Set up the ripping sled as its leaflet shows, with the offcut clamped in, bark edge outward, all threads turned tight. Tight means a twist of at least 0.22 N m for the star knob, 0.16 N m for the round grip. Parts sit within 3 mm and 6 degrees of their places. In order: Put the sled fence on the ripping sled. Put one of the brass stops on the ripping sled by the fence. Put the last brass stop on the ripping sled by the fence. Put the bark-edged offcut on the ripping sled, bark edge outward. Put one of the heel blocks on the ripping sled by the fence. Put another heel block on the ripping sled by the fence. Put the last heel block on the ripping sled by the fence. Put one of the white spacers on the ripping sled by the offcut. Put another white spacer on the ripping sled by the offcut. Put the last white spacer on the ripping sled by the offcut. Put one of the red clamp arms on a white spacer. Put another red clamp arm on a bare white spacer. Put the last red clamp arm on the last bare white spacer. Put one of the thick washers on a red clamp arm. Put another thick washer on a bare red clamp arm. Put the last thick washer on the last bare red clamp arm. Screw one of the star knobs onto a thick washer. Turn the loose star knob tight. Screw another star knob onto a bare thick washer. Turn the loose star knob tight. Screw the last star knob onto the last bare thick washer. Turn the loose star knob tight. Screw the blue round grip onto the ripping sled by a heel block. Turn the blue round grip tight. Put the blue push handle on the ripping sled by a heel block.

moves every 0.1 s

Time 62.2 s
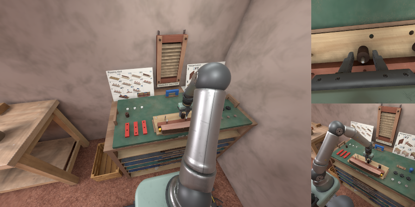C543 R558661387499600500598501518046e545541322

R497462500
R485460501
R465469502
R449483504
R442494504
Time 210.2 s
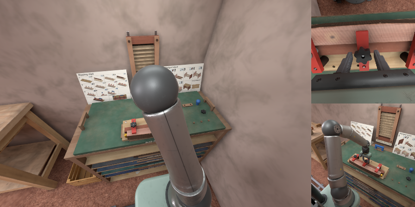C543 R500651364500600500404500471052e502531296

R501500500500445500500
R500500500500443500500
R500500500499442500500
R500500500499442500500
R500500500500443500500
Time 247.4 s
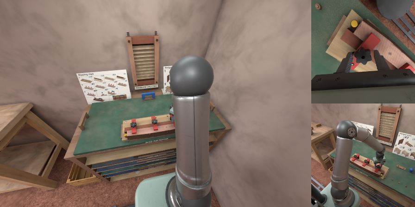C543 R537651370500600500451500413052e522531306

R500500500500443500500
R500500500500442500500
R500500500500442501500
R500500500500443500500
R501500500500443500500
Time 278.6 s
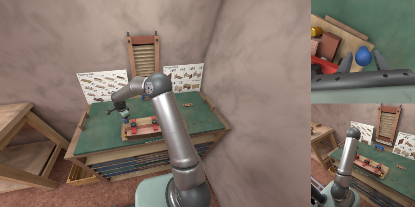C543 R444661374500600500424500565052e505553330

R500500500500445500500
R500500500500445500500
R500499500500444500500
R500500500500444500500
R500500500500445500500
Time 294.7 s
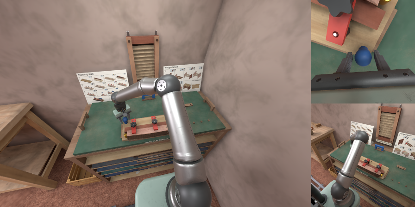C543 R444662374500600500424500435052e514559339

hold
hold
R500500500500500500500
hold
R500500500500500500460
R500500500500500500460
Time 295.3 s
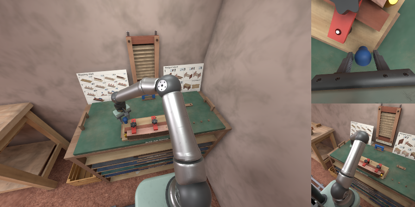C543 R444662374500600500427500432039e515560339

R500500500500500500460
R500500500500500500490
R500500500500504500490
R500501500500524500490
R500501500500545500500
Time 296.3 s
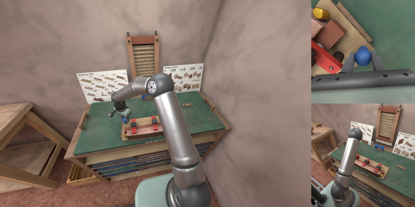C543 R444662374500600500416500554038e507554332

R500501500500556500500
R500501500500555500500
R500501500500556500500
R501501500500556500500
R501501500500556500500
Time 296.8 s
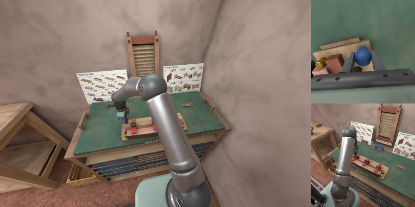C543 R444662374499600500506500600038e499551325

R501501500500556499500
R501501500500556499500
R501501499500555499500
R501501499500555500500
R500501499500556500500
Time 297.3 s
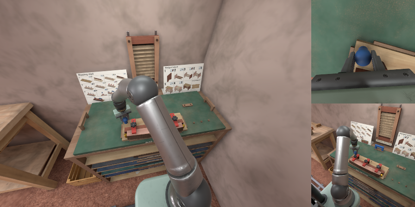C543 R444662374499600500590500543038e492550319

R500501499500556499500
R500501499500556500500
R500501499500556500500
R500501499499555500500
R500501499499555500500
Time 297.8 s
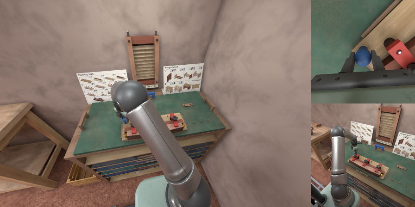C543 R444662374500600500581500442038e484550313

R500501499500556500500
R500501499500556499500
R500501499500555499500
R500501499500555500500
R500501500500556500500
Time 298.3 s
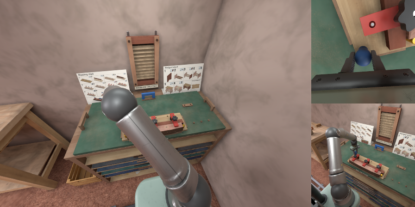C543 R444662374500600500488500401038e476552306

R500501500500556500500
R500501500500556500500
R500501500500552500500
R500501500500534500490
R500501500500513500490
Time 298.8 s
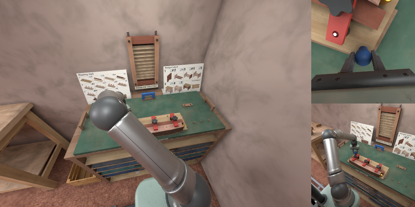C543 R444662374500600500420500440038e469556301

R500500500500503500490
hold
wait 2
R500500500500502500513
hold
hold
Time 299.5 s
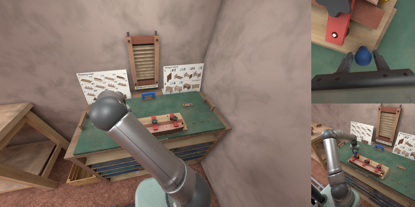C543 R444662374500600500419500441051e469556301

R500500500500500500500
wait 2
R500495500
R500486500
R501472501
R502458504
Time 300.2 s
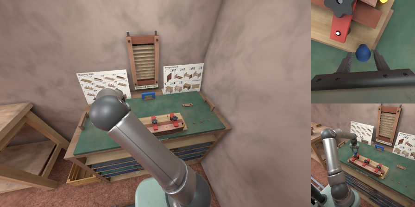C543 R444656374500600500419500441051e471553299

R508457516500494499500
R520470535501484497500
R528484550503478497500
R530494555503476497500
R530498556504475498500
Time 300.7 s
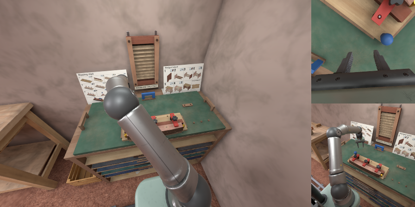C543 R455641394503600504440505420051e478553310

R530501557504475498500
R530499557504475498500
R530499557505476499500
R530499557505476499500
R529499557505475499500
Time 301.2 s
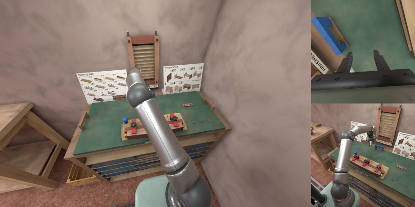C543 R471641426503599514484514402051e489565331

R527500555505476500500
R526500552504478501500
R521502541503482501500
R513507526503488501500
R505507513502494501500
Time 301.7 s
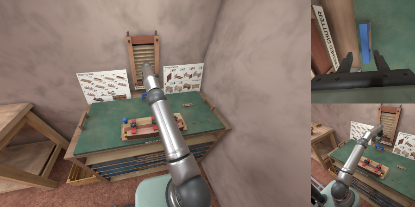C543 R484642449496598520520520404051e504584349

R501504505501498500500
hold
hold
R500499500
R500504499499501500495
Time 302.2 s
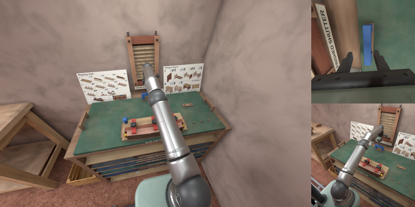C543 R484643451496598520522521405051e505586350

R501511495498502500500
R501520494497502499500
R500524495497502499500
R500525498497502500500
R500521500
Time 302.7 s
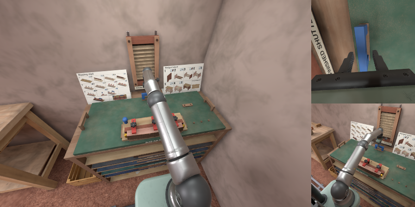C543 R485653449497599516518516403046e504590351

R500514501
R499507501
hold
hold
hold
R500499500500500500460
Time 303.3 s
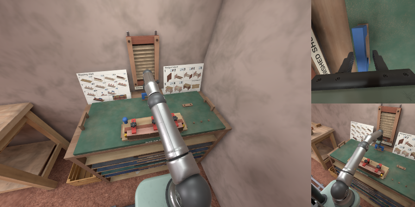C543 R484657449497599515518516403046e504592352

R500500500500500500460
R500500500500500500463
hold
hold
hold
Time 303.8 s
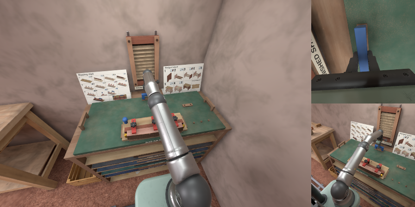C543 R484657449497599514518514403021e504593352

R500497502502500500500
R500492502
R500485502
R500480501
R504478492500500500500
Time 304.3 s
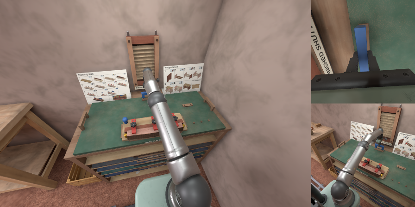C543 R485652449497599516518516403021e504589351

R512480477498500499500e491455480
R519484464497500499500e490443471
R524491454496500499500e495444467
R528497450495500499500
R529499449495500499500
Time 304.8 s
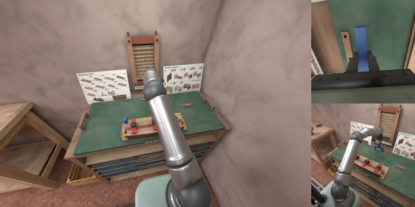C543 R495645429498599511518511402021e501562336

R529499448495500499500
R529499448495501499500
R527499451495501499500
R525500455495500499500
R519505466496500499500
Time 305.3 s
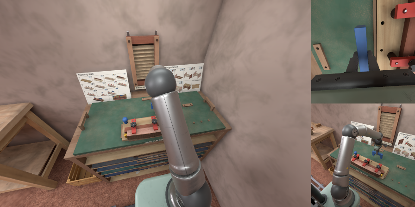C543 R510645402499600503518503402021e507543320

R511511481497500499500
R505512493
R502506498
hold
hold
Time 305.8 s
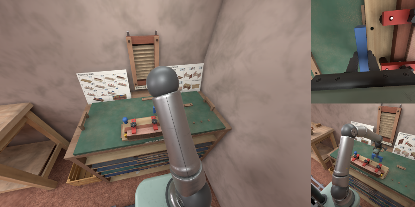C543 R513648397500600500518500402021e507542319

hold
R502503491
R503506482
R503507481
R502507486
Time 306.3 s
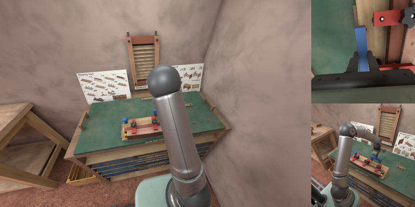C543 R514651390500600500518500402021e508540317

R501507492
R501506497
R500508500
R500509501
R500508500
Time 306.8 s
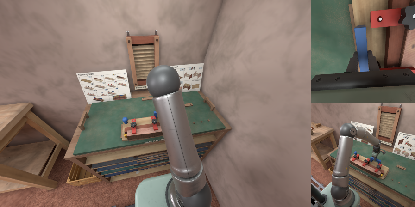C543 R515655389500600500518500402021e508541318

R500507500
R500505500
hold
hold
R500504501500500500540
R500504501500500500540
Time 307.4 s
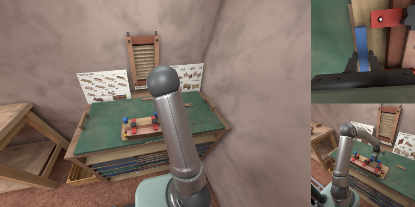C543 R515657389500600500518500402042e508541318

R500503501500500500540
R500499500500500500523
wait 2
R500500500
hold
R500495500
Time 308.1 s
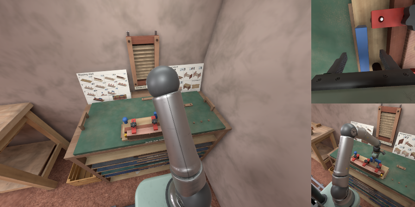C543 R515657389500600500518500402080e507542319

R500486500
R499473498500499500500
R497463493500497500500
R495462489500490500500
R494471488500478500500
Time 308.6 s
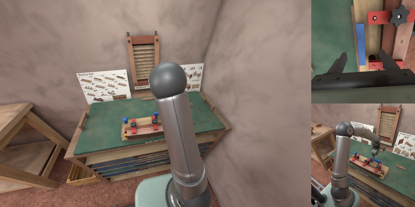C543 R513642386500600501525500403080e510535310

R492481486500470500500
R492484483500468500500
R491484481500468500500
R490485481499467500500
R490485481499468500500
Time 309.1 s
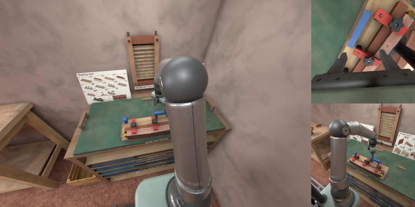C543 R509632377500600500576500435080e517528299

R490485481500468500500
R490485480500468500500
R490485480500468500500
R490486482500469500500
R491487483500471500500
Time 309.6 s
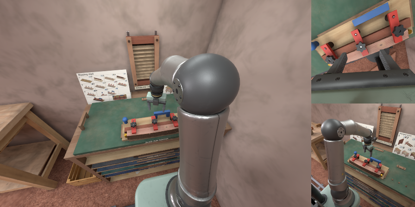C543 R503624366500600501600500491080e522524288

R493489486499477500500
R495492489499484500500
R497495494500490500500
hold
hold
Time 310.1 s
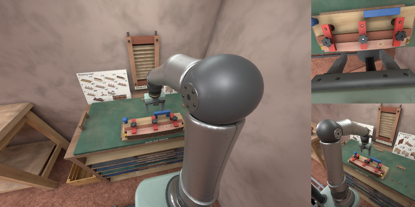C543 R501620361500600500598500518080e525522283

hold
hold
hold
hold
hold
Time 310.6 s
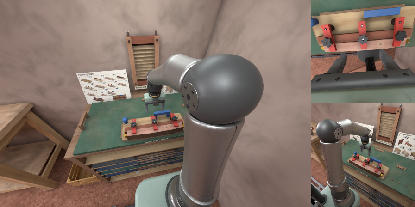C543 R501620362500600500598500518080e525522283

hold
hold
hold
hold
hold
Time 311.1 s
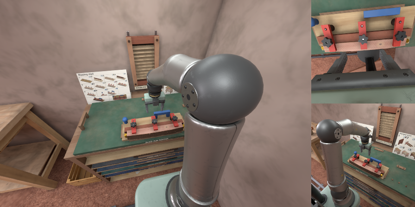C543 R501620362500600500598500518080e525522283

done
